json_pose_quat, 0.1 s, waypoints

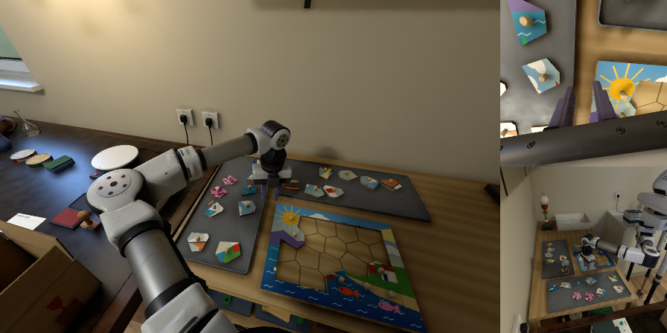R 709 32 77, -4 -1 -100, 24 -97 0, 27. Base. Camera 255 15 560, 77 14 -62, 18 -98 0
{"arm": {"position": [0.709, 0.032, 0.077], "rotation": [0.002, 0.992, 0.121, -0.020], "gripper": 0.027}, "base": [0.000, 0.000, 0.000]}

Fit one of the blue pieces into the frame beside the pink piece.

{"arm": {"position": [0.780, 0.099, 0.070], "rotation": [0.001, 0.996, 0.087, -0.007]}}
